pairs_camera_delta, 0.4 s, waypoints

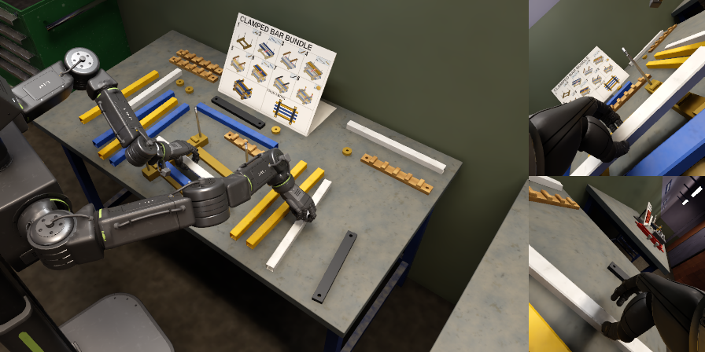R 106 110 1406, 2 66 75, 85 38 -35, 33, tips 13 17 104, 20 62 105, 6 62 105, -9 34 55, -18 33 49. L -231 -38 1511, 20 51 84, -69 68 -25, 20, tips 13 -24 104, 19 -57 105, 4 -57 105, -9 -36 47, -19 -35 43. Base. Camera 1190, -2 -66 -75

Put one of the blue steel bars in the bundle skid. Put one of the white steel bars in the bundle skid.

R: position x=+0 y=-1 z=+0 rotation rx=+0.0 ry=+0.0 rz=-0.1 grip=-1 thumb thumb_x=+0 thumb_y=+0 thumb_z=+0 index index_x=+0 index_y=-1 index_z=+0 middle middle_x=+0 middle_y=-1 middle_z=+0 ring ring_x=+0 ring_y=+0 ring_z=+0 little little_x=-1 little_y=+0 little_z=-1 | L: position x=+0 y=+5 z=+3 rotation rx=+0.4 ry=-0.3 rz=-0.6 grip=-15 thumb thumb_x=+1 thumb_y=-18 thumb_z=-6 index index_x=-1 index_y=+9 index_z=-2 middle middle_x=+0 middle_y=+7 middle_z=-3 ring ring_x=+0 ring_y=+0 ring_z=+0 little little_x=+0 little_y=+0 little_z=+0 | base forward=+0 left=+0 turn_left=+0.0
